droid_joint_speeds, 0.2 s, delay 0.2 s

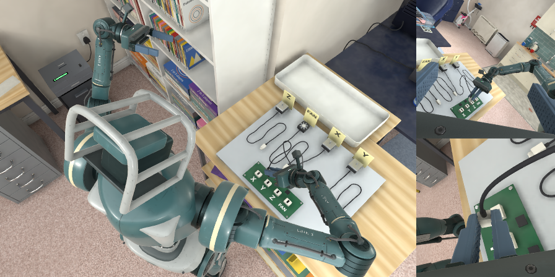R joints 67 85 -102 112 -43 37 -62, 354 -262 115, 18 75 -64, 78 -50 -36, 15. L joints 56 35 -4 94 -63 88 -11, 467 183 521, 8 -99 -12, -92 -12 37, 110. Torso joints 476. Base. Camera -134 -317 1236, 41 26 -87, 41 -91 -8

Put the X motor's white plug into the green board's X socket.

[-0.48, -0.13, 0.15, 0.02, 0.57, -0.57, -1.35, 1.00, 0.00, 0.00, 0.00, 0.00, 0.00, 0.00, 0.00, 0.00, 0.000, 0.000, 0.000, 0.00]
